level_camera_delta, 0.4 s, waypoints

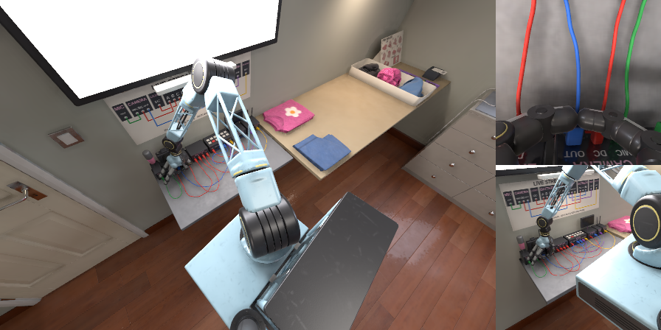R -429 963 644, -14 99 -6, -75 -14 -64, 0, tips 0 -13 159, 30 111 167, 0 8 160, -30 117 164. Base. Camera 995, 0 81 58, 100 0 0

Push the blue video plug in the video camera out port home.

R500500499500500500514t500493499i500513490m500509500r500508493 B500500500
